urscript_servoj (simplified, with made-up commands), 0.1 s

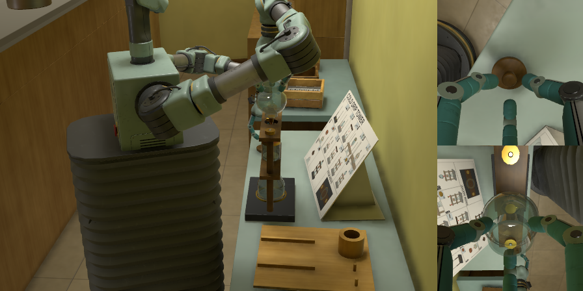R joints 118 21 -83 106 -102 122 98, 387 -48 393, 0 0 -100, -63 77 0, 49, tips 0 -32 146, 28 17 146, -28 16 146. L joints 69 54 -80 101 -136 103 58, 483 321 63, 0 0 -100, 71 71 0, 34, tips 0 25 146, 21 -13 146, -22 -13 147. Torso joints 325. Base. Camera -118 -1537 933, 20 88 -42, 97 -24 -4
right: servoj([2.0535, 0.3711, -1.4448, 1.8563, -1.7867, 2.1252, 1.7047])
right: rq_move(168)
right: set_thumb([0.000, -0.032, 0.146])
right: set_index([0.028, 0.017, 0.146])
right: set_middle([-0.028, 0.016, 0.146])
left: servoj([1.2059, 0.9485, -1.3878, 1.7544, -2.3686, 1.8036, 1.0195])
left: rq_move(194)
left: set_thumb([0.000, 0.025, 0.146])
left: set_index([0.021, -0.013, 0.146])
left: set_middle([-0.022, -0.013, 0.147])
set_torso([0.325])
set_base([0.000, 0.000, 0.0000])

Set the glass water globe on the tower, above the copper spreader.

right: servoj([2.0055, 0.3760, -1.4479, 1.9056, -1.8089, 2.0884, 1.7565])
right: rq_move(194)
right: set_thumb([0.000, -0.017, 0.141])
right: set_index([0.007, 0.006, 0.138])
right: set_middle([-0.009, 0.007, 0.139])
left: set_middle([-0.022, -0.013, 0.146])
